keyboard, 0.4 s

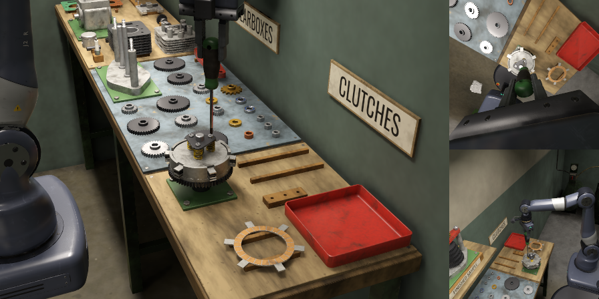R -23 406 1054, 0 100 -1, 95 0 -32, 31. Base. Camera 715, 0 51 86, 100 0 0

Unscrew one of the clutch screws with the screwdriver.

> d1 s3 e51 x10
